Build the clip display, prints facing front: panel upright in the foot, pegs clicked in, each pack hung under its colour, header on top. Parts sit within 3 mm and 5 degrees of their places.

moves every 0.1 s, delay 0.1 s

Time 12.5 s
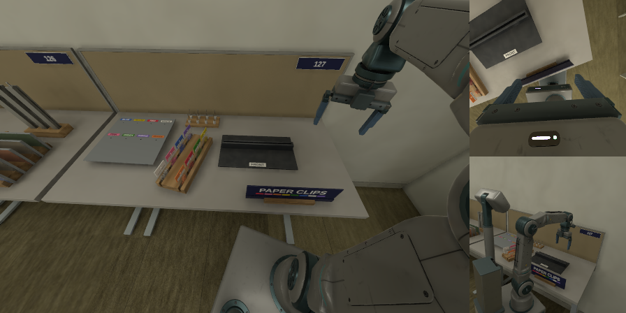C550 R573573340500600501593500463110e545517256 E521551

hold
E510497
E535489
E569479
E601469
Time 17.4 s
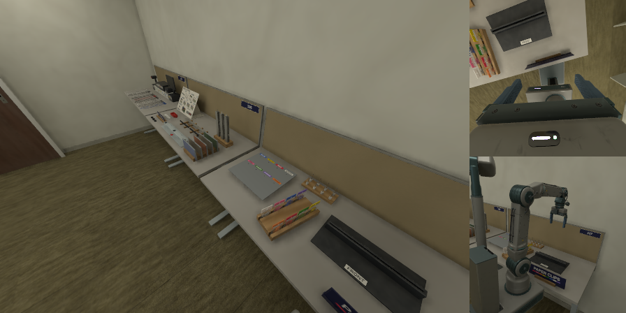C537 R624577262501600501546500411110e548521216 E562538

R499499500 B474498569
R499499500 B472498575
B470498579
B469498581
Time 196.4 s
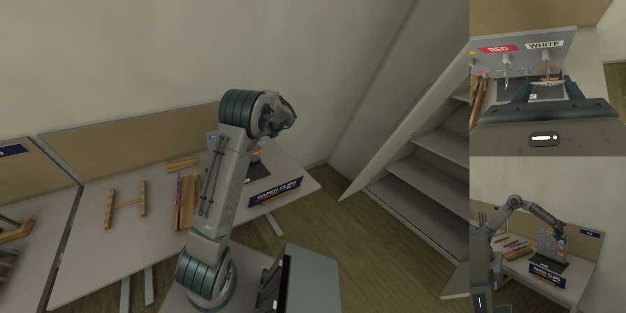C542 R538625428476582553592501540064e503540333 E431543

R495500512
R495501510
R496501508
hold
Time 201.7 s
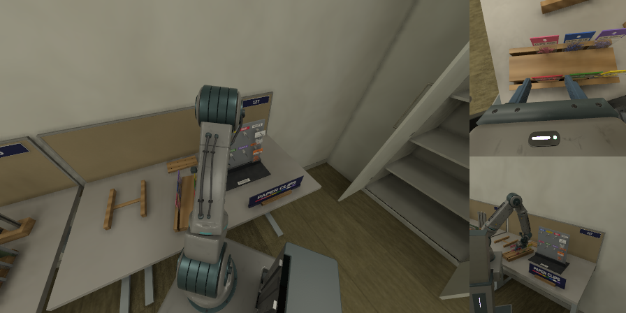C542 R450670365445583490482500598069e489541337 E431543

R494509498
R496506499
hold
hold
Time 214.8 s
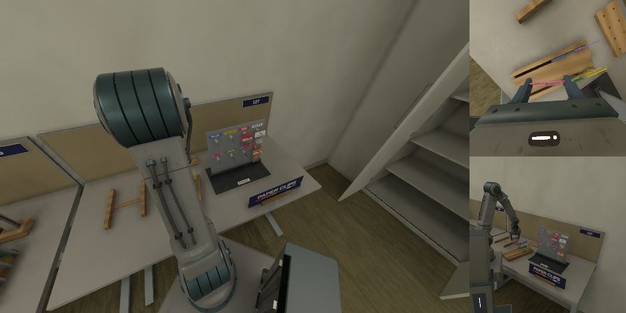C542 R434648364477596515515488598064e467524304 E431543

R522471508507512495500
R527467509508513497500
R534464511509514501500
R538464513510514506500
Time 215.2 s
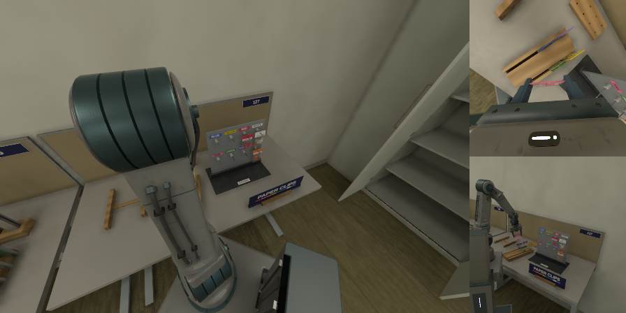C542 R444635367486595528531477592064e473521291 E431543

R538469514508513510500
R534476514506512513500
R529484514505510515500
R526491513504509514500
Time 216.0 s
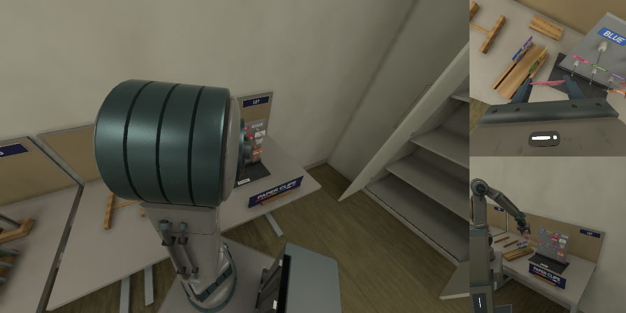C542 R469622377468582548565482574064e486520279 E431543

R516512513499507510500
R516516515499508510500
R517526519498510510500e458511558
R519536523497513509500e455521572
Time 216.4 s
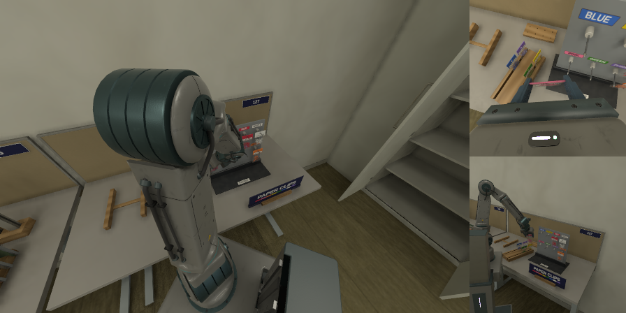C542 R476628383461577550575494566064e478521292 E431543

R516545525496514505500
R514550524496514502500
R510550522496513499500
R505547520496512497500
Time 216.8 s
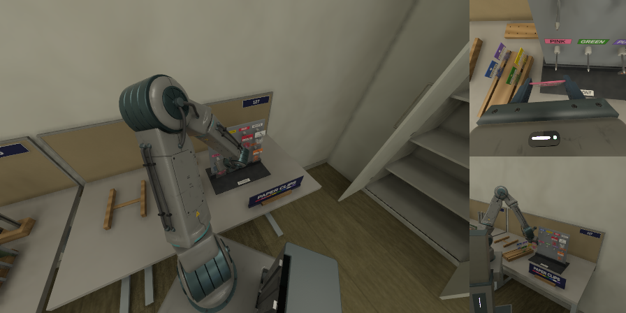C542 R483648393466578553586503551064e462532322 E431543

R501536516497509496500
R499522511498507496500
R499510505499504497500
hold
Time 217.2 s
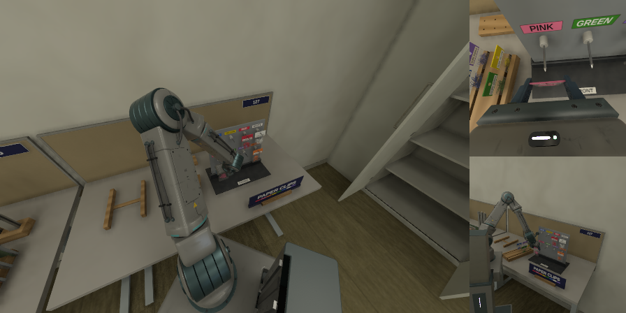C542 R484661399477582553592500540064e454543336 E431543

hold
hold
hold
R499497501
R498495503
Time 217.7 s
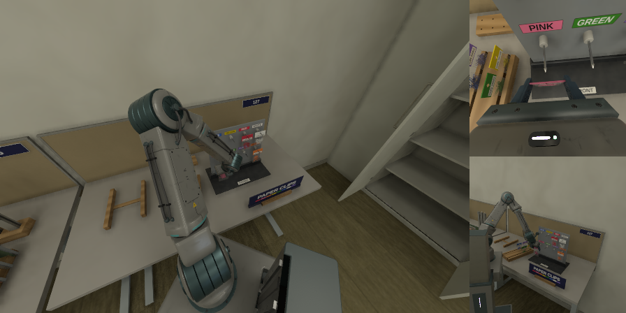C542 R484661399478582553592500539064e453543336 E431543

R497492505499501500500
R496491506
R496493508
R496497509
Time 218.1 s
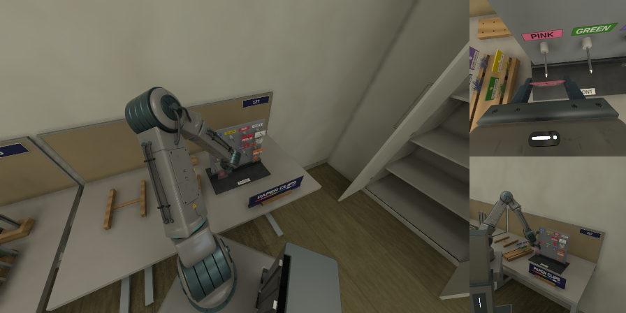C542 R483659400478582552592500538064e453541333 E431543

R495499510
R495500510
R495500511
R495500511
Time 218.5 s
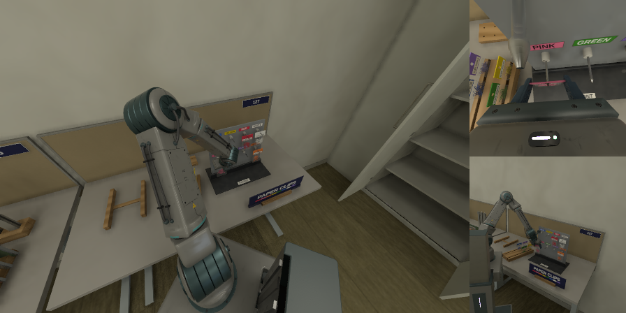C542 R481658405478582552592500538064e452542334 E431543

R496501509
R497501507
hold
hold
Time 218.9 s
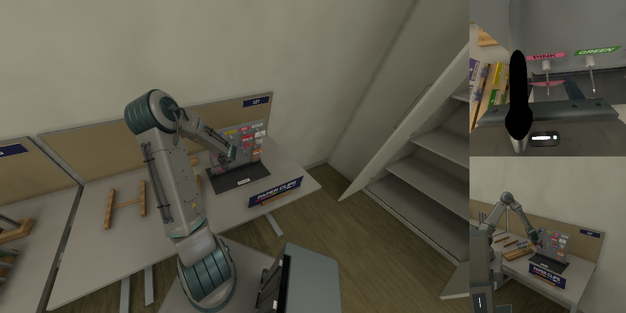C542 R479658408478582552592500538064e451543335 E431543

R500500500
hold
hold
R500500500500500499505
hold
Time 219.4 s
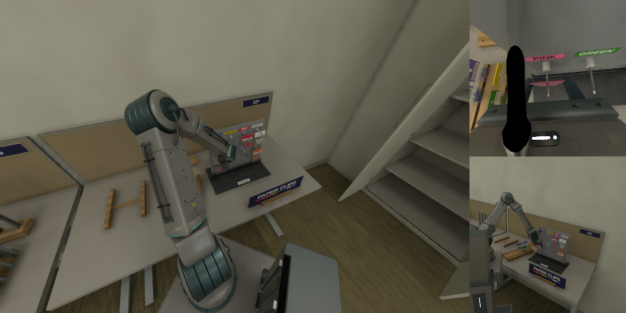C542 R479658409478582552592500538064e451543336 E431543

R500500500500500500500
hold
hold
hold
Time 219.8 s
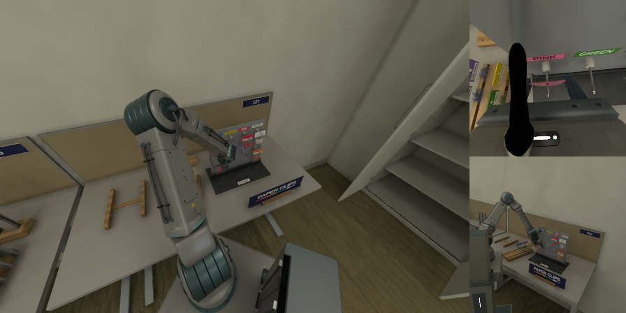C542 R479658409478582552592500538069e451544335 E431543

hold
R503490494
R505480487
R507474483500501500500
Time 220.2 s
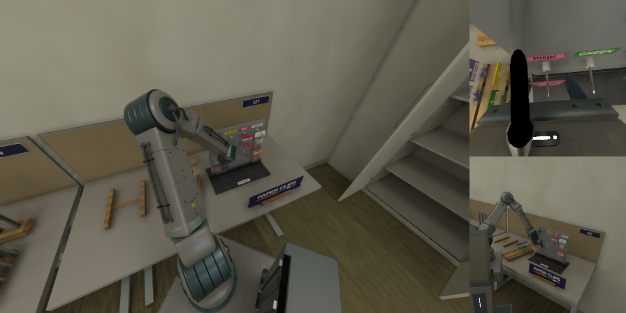C542 R479657408478582552592500538069e452542334 E431543

R506475483499503500500
R503480487497508501500
R499485491496514502500
R494492493495517503500
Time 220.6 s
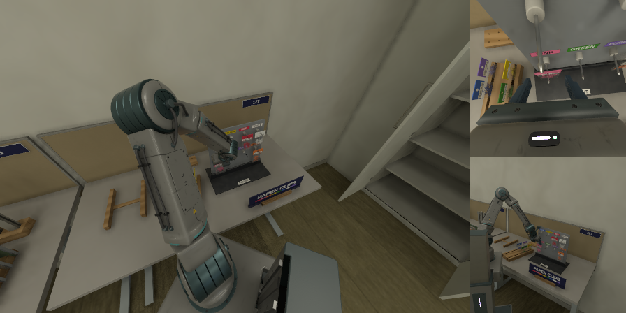C542 R481647402481583552594501533069e456534323 E431543

R490496494494518503500
R489500495494518503500
R487502495495518503500
R486504494495518503500
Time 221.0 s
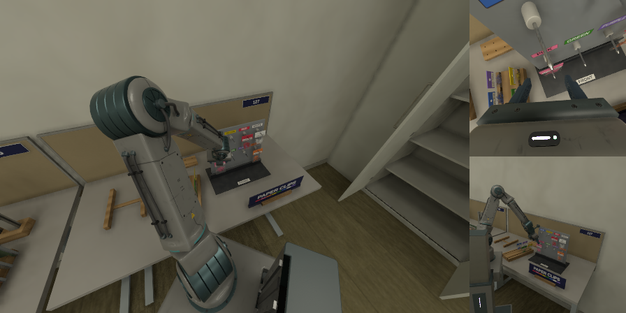C542 R478644399490586550599507508069e454531316 E431543

R486505494495518502500
R485507493496518502500e471508494
R484508493497519502500
R484509492497519501500
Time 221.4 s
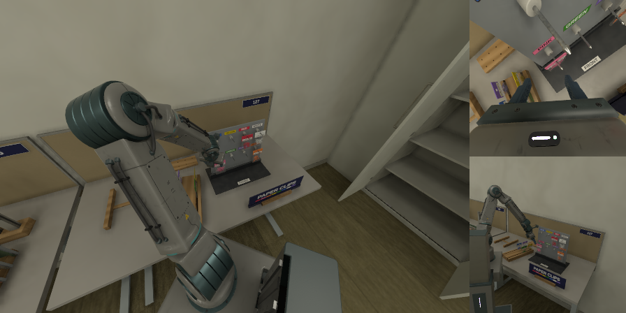C542 R473646397499589546598510485069e445532313 E431543

R484510492498518500500
R484511492499518500500
R483511492499519500500
R483511492499519499500
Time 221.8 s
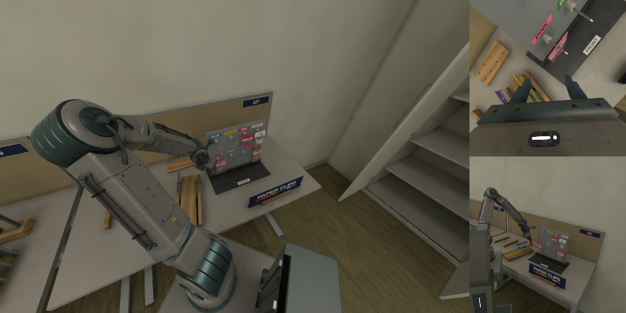C542 R466650394509590543591510459069e429540309 E431543

R482511491499519498500
R482511490500519498500
R481511490501518498500e456546479
R481511491501518497500
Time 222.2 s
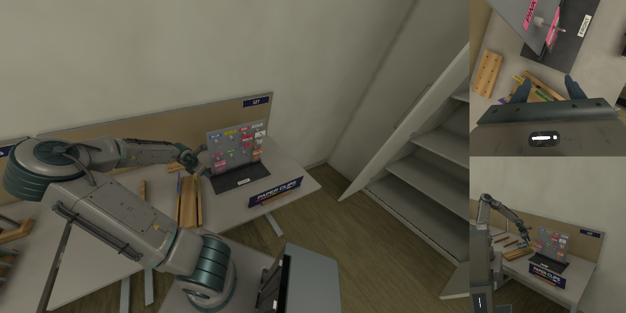C542 R458655390523590537574508433069e408555302 E431543

R480511491501518496500
R480511491501519496500
R480510491501519495500
R481508492501519493500
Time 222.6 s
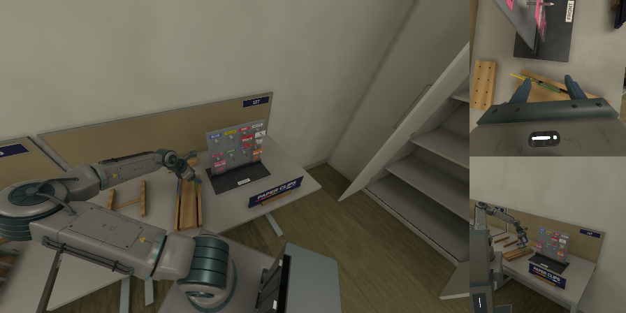C542 R450659387535588531557506418069e393576293 E431543

R481507493500518492500
R486506495500517493500
R491505497500516494500
R497504499499513496500e497522509
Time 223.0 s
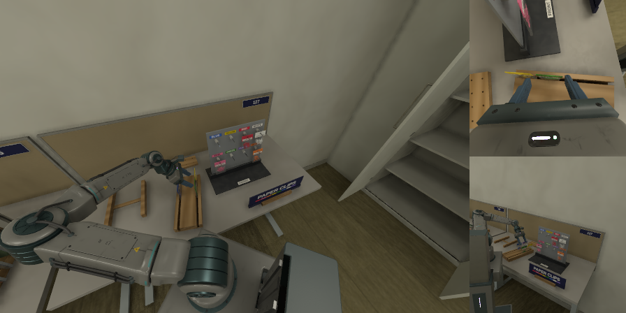C542 R442663384551584520534502406069e386595289 E431543

R500504500499509498500e499514510
Re500506506
R501501500
hold
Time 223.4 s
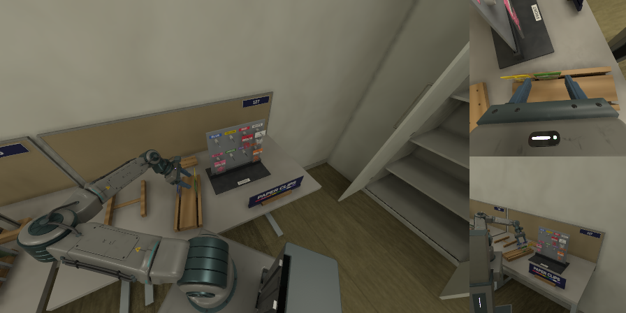C542 R440665383557581511518500402069e385601292 E431543

hold
hold
R503505501500500501500
R505510501500500502500
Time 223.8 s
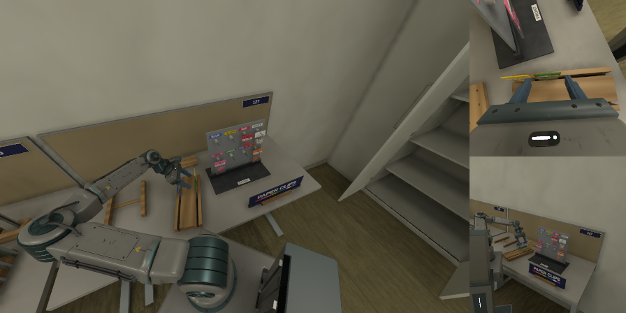C542 R441665383557581511518500402069e385601292 E431543

R508514502500499502500
R509516502500499502500
R510515502
R509513502
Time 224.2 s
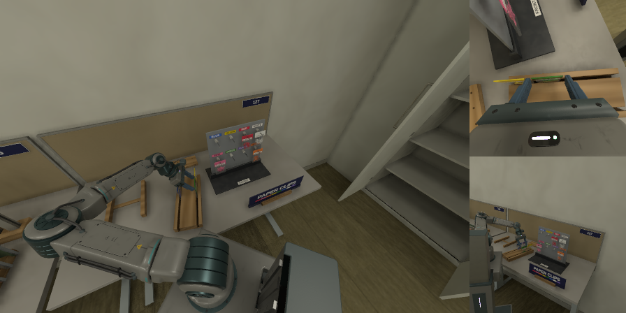C542 R444671384555583511519501402069e385602294 E431543

R506510501
R503506501
R502502501
hold
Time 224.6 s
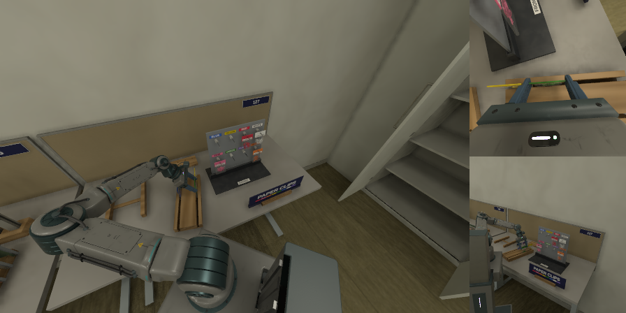C542 R447674385555583511519501402069e386603296 E431543

hold
R500500500500500500497
hold
R500500500500500500497
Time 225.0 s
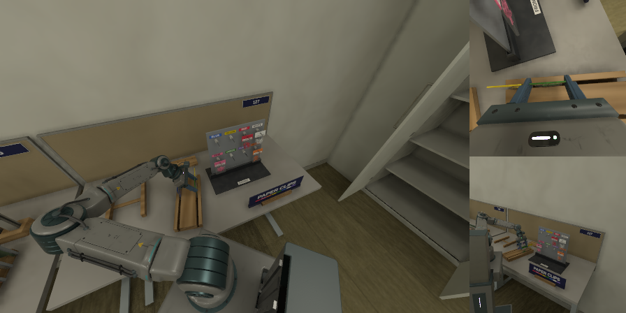C542 R447674385555583511519501402065e386603297 E431543

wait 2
R500500499499500500497
hold
R500500500500500500500
hold
R500498500
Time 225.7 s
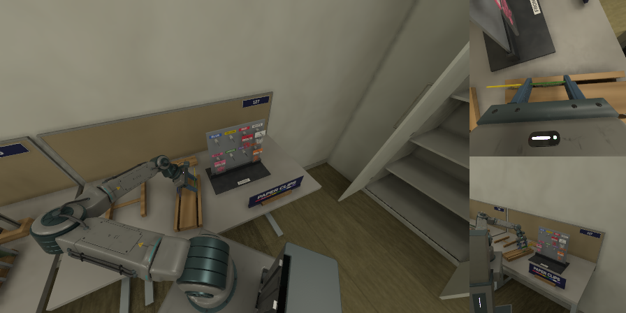C542 R447674384555583511519500402064e386603297 E431543

R500489500
R500479500e501492498
R501475501500498501500
R504479501500494501500
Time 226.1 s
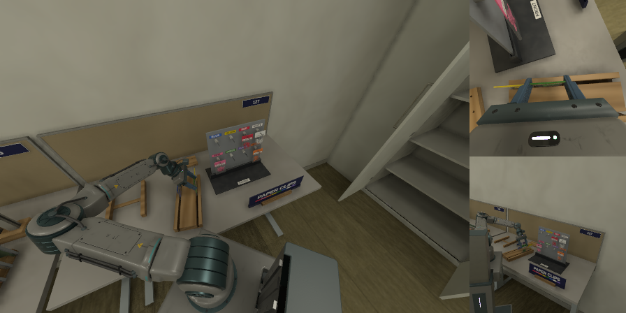C542 R447670385555583511519501402064e386601296 E431543

R512486503500489503500
R519493504500484506500
R524497504500482507500
R524497503500482507500
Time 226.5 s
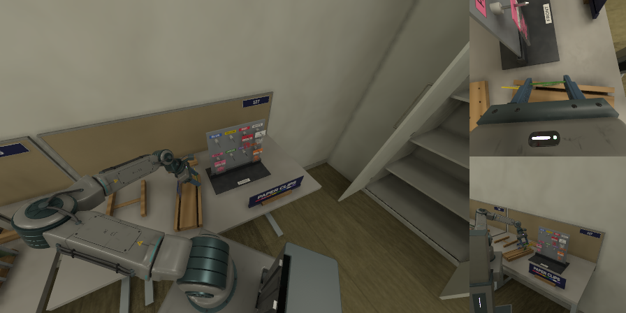C542 R452663386547586520537502407064e388590296 E431543

R523496502499482506500e523453516
R522495501499483505500
R522494501499483504500
R521493500500483503500
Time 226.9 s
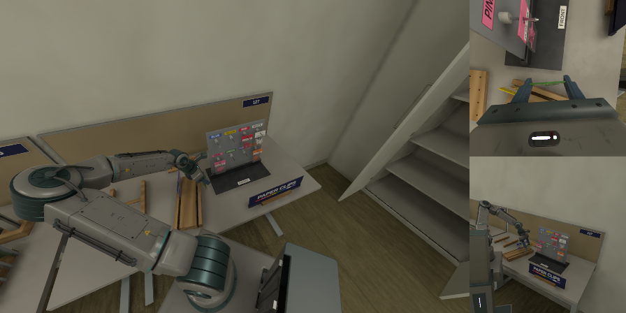C542 R462662386533590530558505419064e398570302 E431543

R520492500500484503500
R519492500499484503500
R518491501499484502500
R518491501499483501500
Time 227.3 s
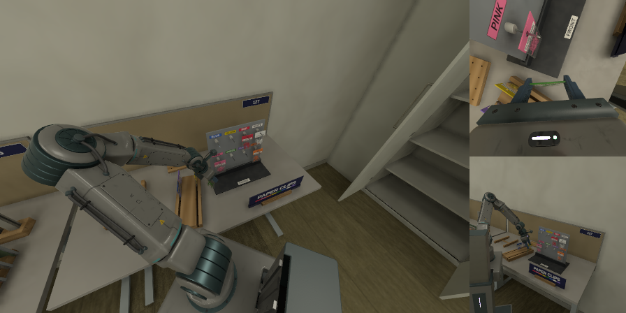C542 R469659386523591535574507433064e416550309 E431543

R518492500500483501500
R518492501500483501500
R518492502500483500500
R518492504501482500500
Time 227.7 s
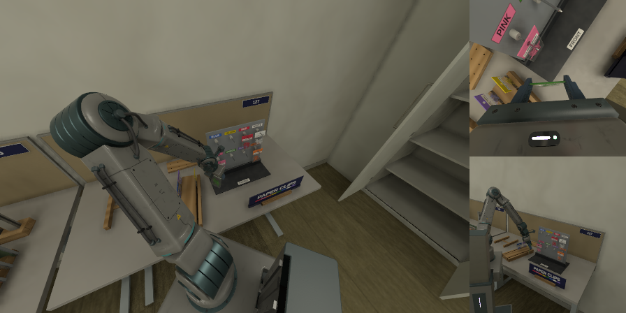C542 R477655386512591539587508452064e436537313 E431543

R518493505501481500500e530491508
R520494506502481499500e523496510
R519497509502481498500
R519499511503480498500
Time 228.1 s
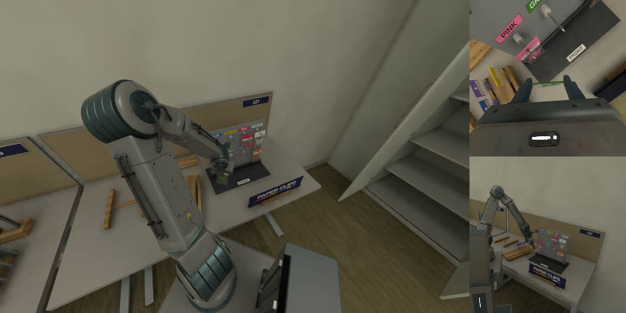C542 R486652388501591542598508480064e449533317 E431543

R520503514504480498500
R521506517506481498500
R520510519507481498500
R520513522508481498500
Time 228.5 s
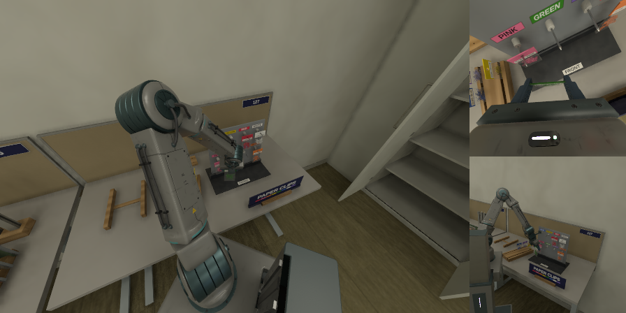C542 R495654394491588547599505509064e456536326 E431543

R518515524508482498500
R515515523508484499500
R509511518506488500500
R504506512504492500500
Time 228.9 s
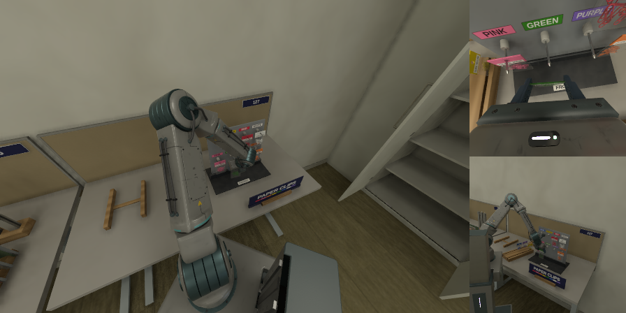C542 R502661404480583552594501534064e461545341 E431543

R501502506502496500500
hold
hold
hold
hold
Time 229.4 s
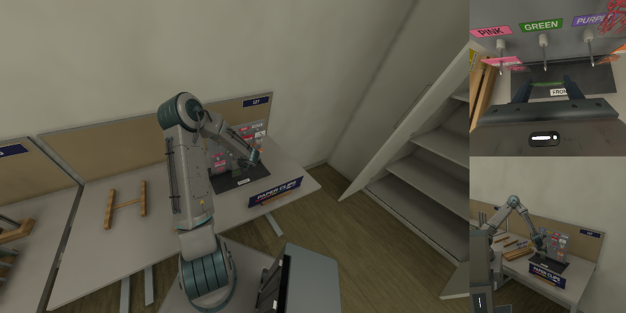C542 R502662406477582553592501539064e464548345 E431543

R499497501499499499500
R498494503
R497491505499499499500
R497490507499499499500
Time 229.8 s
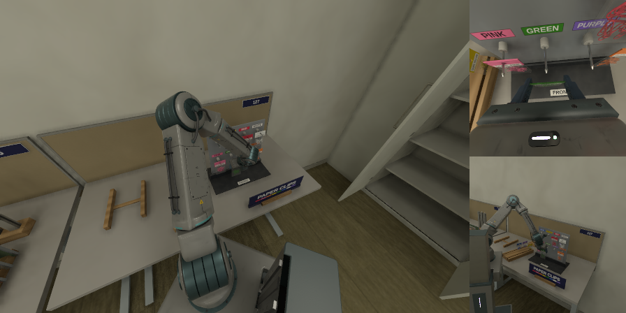C542 R502660407478582552592500540064e463548344 E431543

R497493508
R496497510499500500500
R495499510
R495499511
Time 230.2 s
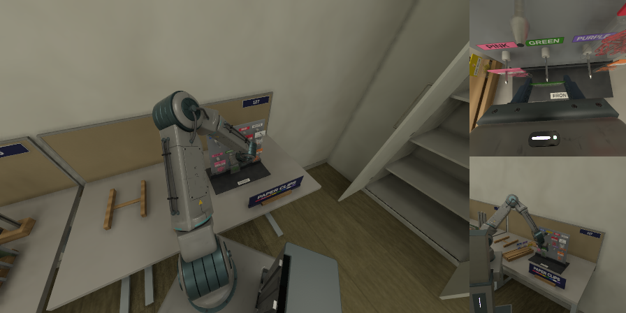C542 R500658411478583551592500540064e462547343 E431543

R495500510
R494500511
R495501510
R496501507
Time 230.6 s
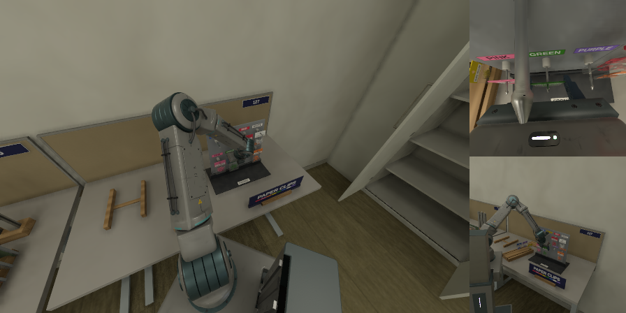C542 R498657415478583551592500540064e461548344 E431543

R499501504
hold
hold
hold
R500500500500500500505
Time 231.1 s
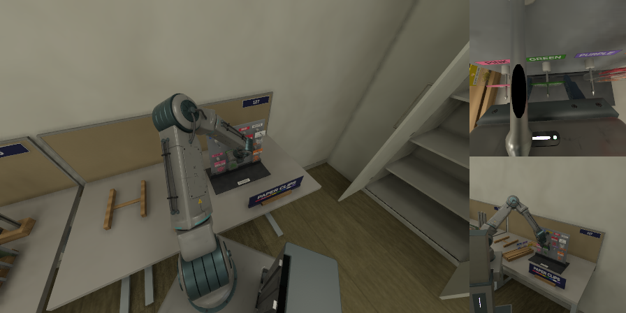C542 R498658417478583551592500540064e460549345 E431543

hold
hold
hold
hold
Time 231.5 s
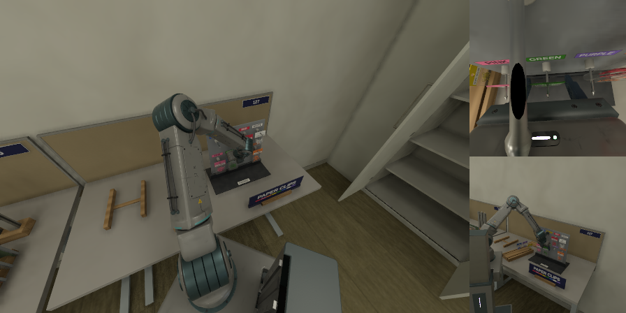C542 R498658417478583551592500540069e460549345 E431543

hold
R503490493
R505480487
R507473484500499500500e502482481
R505475483500497500500e502484481
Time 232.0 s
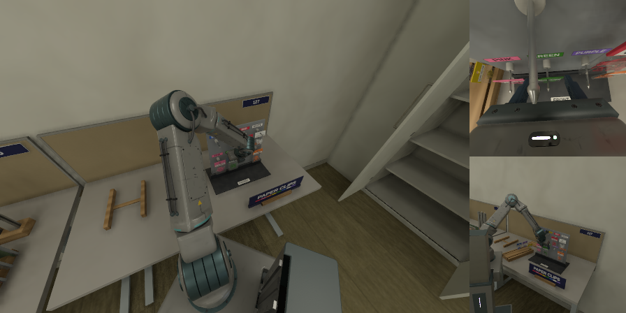C542 R499653414478583551592500540069e461546342 E431543

R497481482500491500500
R489487479500485501500
R478491474500482502500
R470494471499481502500
